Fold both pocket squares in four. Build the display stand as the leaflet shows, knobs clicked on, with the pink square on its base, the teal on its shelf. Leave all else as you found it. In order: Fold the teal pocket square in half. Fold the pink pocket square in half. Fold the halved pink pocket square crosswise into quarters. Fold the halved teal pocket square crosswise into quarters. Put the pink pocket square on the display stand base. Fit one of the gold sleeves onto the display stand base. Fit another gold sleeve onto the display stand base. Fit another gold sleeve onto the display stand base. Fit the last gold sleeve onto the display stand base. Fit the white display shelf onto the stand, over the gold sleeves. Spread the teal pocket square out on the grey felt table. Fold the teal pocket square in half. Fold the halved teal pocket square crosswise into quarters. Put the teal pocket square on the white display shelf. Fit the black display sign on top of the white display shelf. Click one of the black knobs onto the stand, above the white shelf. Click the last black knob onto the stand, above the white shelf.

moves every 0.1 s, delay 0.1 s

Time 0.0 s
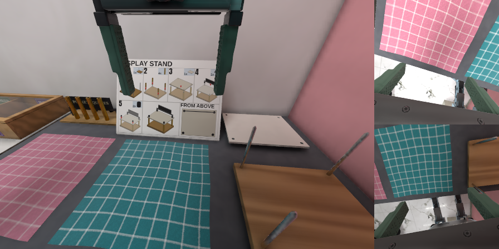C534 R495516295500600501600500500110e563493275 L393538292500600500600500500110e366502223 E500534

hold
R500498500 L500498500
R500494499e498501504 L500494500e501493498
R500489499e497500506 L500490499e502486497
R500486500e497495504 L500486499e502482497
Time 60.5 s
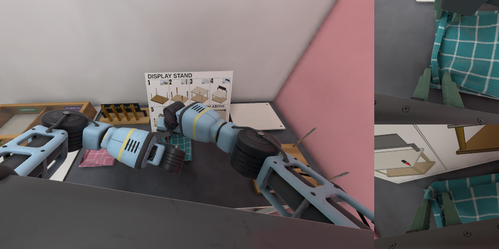C550 R473644351471595513596529503022e540574290 L474642322473584547595530503021e416574307 E508550

R488496500500500505500 L488496500500501505500
R488497500500501504500 L488497500500501505500
R493490500500500503500 L492493498500500504500
R501478500500500502500 L499485496
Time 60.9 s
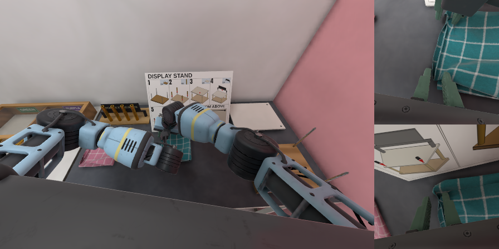C550 R468642351464592513593536502022e538574289 L469641322467582547593536502021e414572307 E508550

R516470501500500500500 L503476495
R532468501499499497500 L502469495498499499500e497482506
R544476500498499494500 L491474497496499497500e486472505
R552489499497499492500 L476486502494498495500e468474496
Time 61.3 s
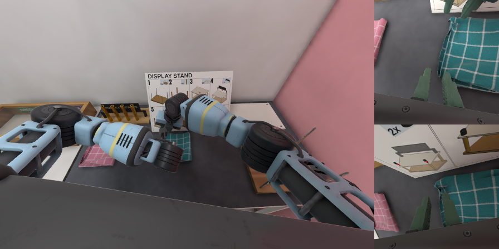C550 R474631351465593512594535502022e550570293 L469631320466582546593537502021e413568309 E508550

R555498494495499491500 L466497505492497494500e456482486
R555500486494499491500 L464501507492497493500
R549501474492500492500e542497497 L465503508492497493505
R542503461490501493500e540499494 L464504508492498494500
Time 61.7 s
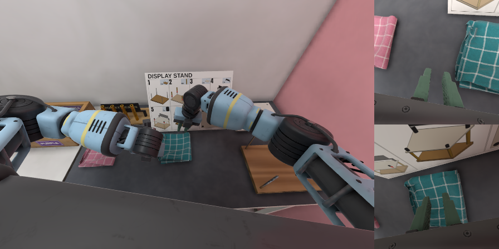C550 R497627348476597506597524502022e568568294 L456628322473589536596529502021e396559304 E508550

R532504452489502495500e536502492 L464503508492498494508
R526504448488502495500 L464503508492498494500
R523506445487502495500 L464504508492498495507
R522504445487502496500 L465504509493498495500
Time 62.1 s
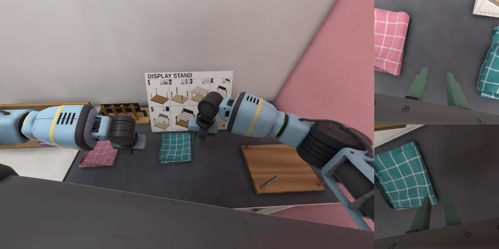C550 R512629328485598492599515496022e585568291 L440629325480595523598520502032e379555292 E508550

R522504446487502496500 L465504509493499495507
R523504445488502496500e525504487 L465504509492499495500
R522504445488503496500 L465504509492498495506
R522504446487503496500 L465503509493498495500
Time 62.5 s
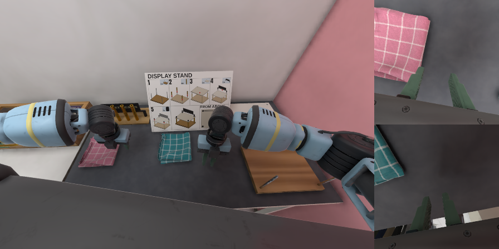C550 R522631304490596475599508491022e597571285 L424631329487599511599512502046e370553282 E508550

R520504451488502496500 L468503508493499496504
R515502462491501497500 L476502506495499497500e495495493
R508501477494501498500 L485502503497499498500
R503501490
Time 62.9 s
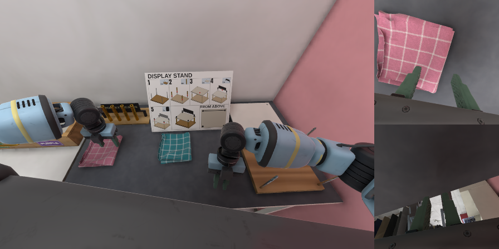C550 R531632284494592460599501486022e606574279 L411632332494600501600506503056e366551277 E508550

L499501500
hold
hold
R500500500
hold
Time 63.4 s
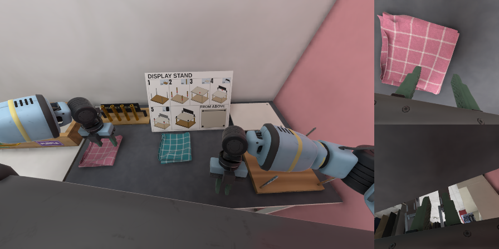C550 R531632281494591458599500486022e606574278 L409633333495600500600505504056e366551276 E508550

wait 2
L501507501500500500490
L504518502
L505525502
L505525501
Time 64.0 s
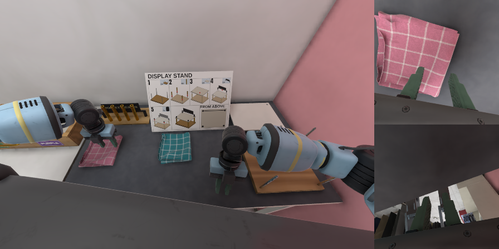C550 R532632281494591458599500486022e606574278 L410636333495600500600505504046e367552278 E508550

L503521500
L500515500
L500509500
L500505500
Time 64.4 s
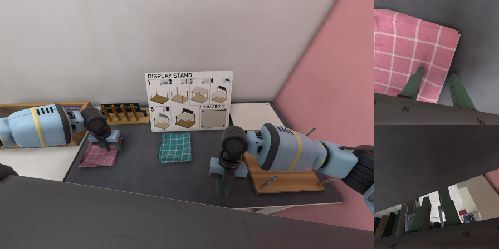C550 R531632281494591458599500486022e606574278 L411646333495600500600505504046e369556280 E508550

L500505500
R499500501
hold
hold
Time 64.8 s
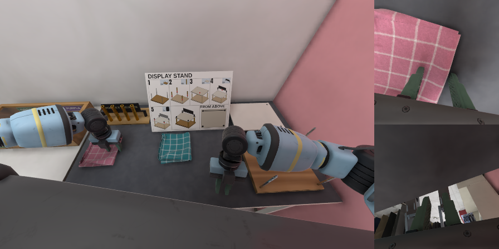C550 R531632282494591458599500486022e606574278 L411646334495600500600505504046e369556281 E508550

hold
L499505500499500501494
L498504500
L496503500500500500487
L493502500
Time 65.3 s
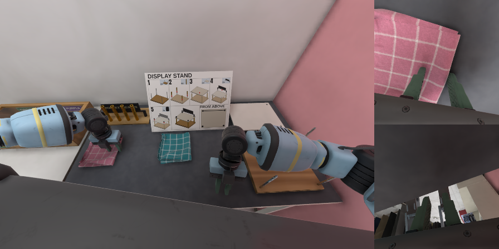C550 R531632281494591458599500486022e606574278 L411646334495600500600505503034e369556281 E508550

L495502499500500500490
L494503499500500501490
L496503499500500500495
L495502499499500500500
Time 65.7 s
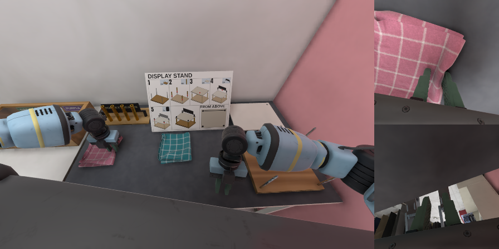C550 R531632281494591458599500486022e606574278 L409646334494600500600506503019e369556280 E508550

L495503499499500500492
L494503500
L495503499500500500495
L494503499
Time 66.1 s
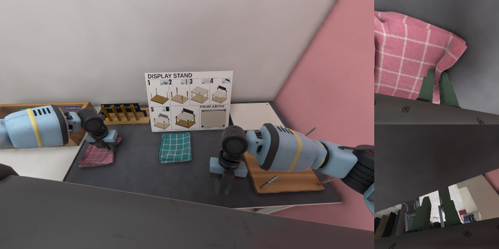C550 R531632281494591458599500486022e606574278 L408646334495600500600505503006e368556279 E508550

L494503499
L493503499
L494503499
L496503499499500501495
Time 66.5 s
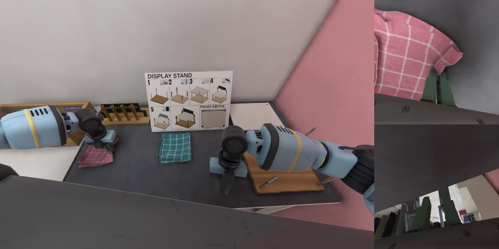C550 R531632281494591458599500486022e606574278 L406646333495600500600505503004e367556278 E508550

hold
L498503500500500500500
hold
hold
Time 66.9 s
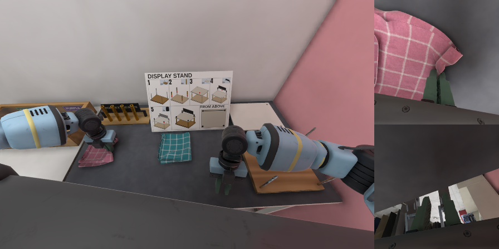C550 R531632281494591458599500486022e606574278 L406646334495600500600505503003e367556278 E508550

hold
R506500486497500501500 L498492499
R513500469494500501500 L498479499
R519500455492500501500 L500465500
R523501446490500501500e527502475 L502457500
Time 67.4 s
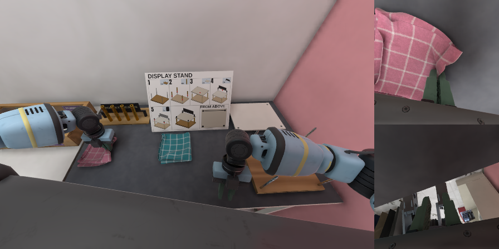C550 R534632275493589454599500486022e610575274 L405641333495600500600505503003e366554276 E508550

R524501443489500501500 L505456499499499500500
R524501444489500502500 L510457498499497500500
R525506445491499502500 L517459496500495500500
R527513448494499501500 L523463493500493500500
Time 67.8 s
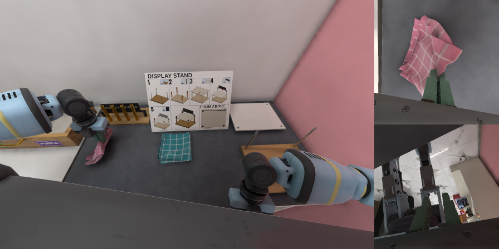C550 R544632250491580441599500486022e622576262 L408622333495600500600505505003e364549273 E508550

R529524456500500499500 L528467492500492500500e505490509
R530535464505500499500 L532470492499491499500e508489513
R530541468508500499500 L534471492499490499500
R530543471510500498500 L534472492500490499500
